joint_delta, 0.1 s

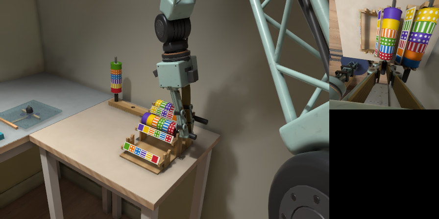R joints 42 43 113 -16 36 -29, 472 -479 119, -25 0 -97, 2 -100 0, 17. Torso joints 182. Base. Camera 100 252 596, 48 -76 -44, -83 -56 7

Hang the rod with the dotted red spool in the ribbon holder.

R502508503498483501483 B500500500
